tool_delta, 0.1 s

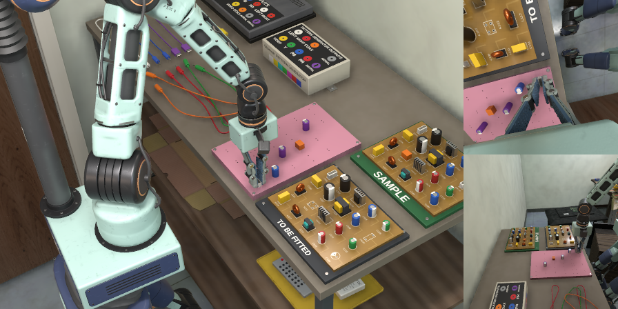R -36 1289 1296, 0 100 0, -86 0 -51, 9. Camera 1312, -5 68 73, 100 7 0

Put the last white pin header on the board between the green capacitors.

R500500498500500500497
